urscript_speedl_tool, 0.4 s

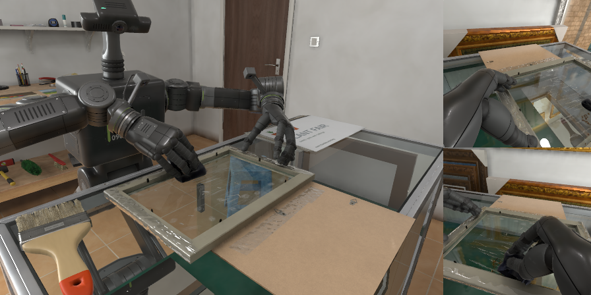R -62 255 569, 57 78 27, 66 -23 -71, 6, tips 16 34 125, 20 53 126, 6 56 127, -12 52 121, -27 49 109. L 96 259 640, -48 73 -49, -58 15 80, 96, tips 16 8 123, 21 -106 124, 4 -106 125, -12 -107 122, -28 -104 102. Camera 296, 0 36 93, 100 -1 0

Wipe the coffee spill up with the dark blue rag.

speedl(in_tool([0.129, -0.023, 0.091, 0.00, 0.00, 0.00]), a=5) # right
rq_move(255) # right
set_thumb([0.000, 0.000, 0.000]) # right
set_index([0.000, 0.000, 0.000]) # right
set_middle([0.000, 0.000, 0.000]) # right
set_ring([0.000, 0.000, 0.000]) # right
set_little([0.000, 0.000, 0.000]) # right
speedl(in_tool([-0.001, 0.000, -0.001, 0.00, 0.00, 0.00]), a=5) # left
rq_move(0) # left
set_thumb([0.000, 0.000, 0.000]) # left
set_index([0.000, 0.000, 0.000]) # left
set_middle([0.000, 0.000, 0.000]) # left
set_ring([0.000, 0.000, 0.000]) # left
set_little([0.000, 0.000, 0.000]) # left
